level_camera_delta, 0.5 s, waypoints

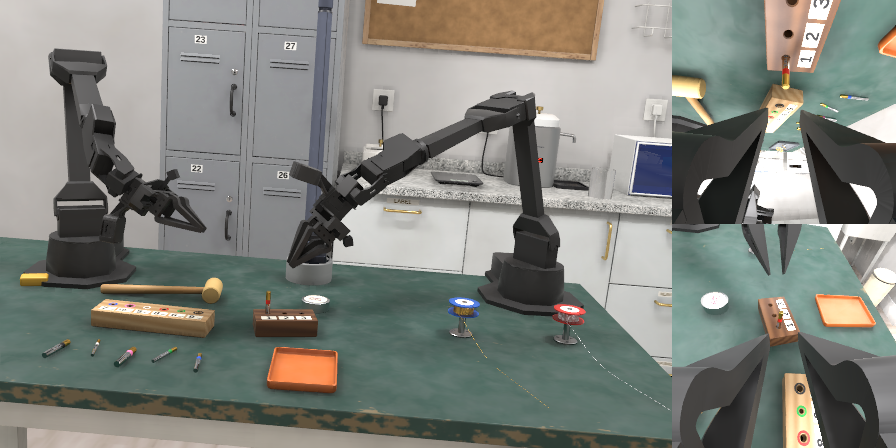R -220 287 1218, 85 50 -17, -8 -20 -98, 20. L -51 326 1204, -64 75 -16, 22 -3 -98, 22. Camera 454, 1 21 98, 100 -7 0

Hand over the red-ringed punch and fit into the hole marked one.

R500500500 L504491501500500500500
